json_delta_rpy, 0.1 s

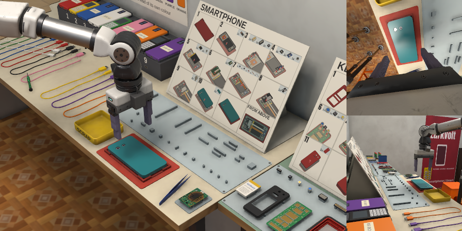R 678 -92 107, -1 0 -100, 96 -28 -1, 85. Camera -232 -897 949, 67 49 -56, 57 -82 -5

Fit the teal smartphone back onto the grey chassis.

{"arm": {"position": {"x": -0.5, "y": 0.9, "z": 4.6}}}
